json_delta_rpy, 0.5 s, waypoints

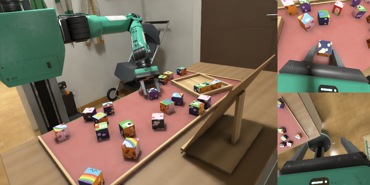R 515 -199 330, 0 0 -100, 0 -100 0, 110. L 393 453 32, 71 -19 -68, -27 -96 -1, 52. Base. Camera 1077 73 385, -83 38 -41, 46 88 -11

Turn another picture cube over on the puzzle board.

{"right": {"position": {"x": 0.0, "y": -0.1, "z": -0.1}}, "left": {"position": {"x": 3.6, "y": 0.2, "z": 3.4}, "rotation": {"roll": 2.9, "pitch": 11.2, "yaw": 0.3}}, "base": {"forward": 0.1, "left": 0.0, "turn_left": 0.0}}
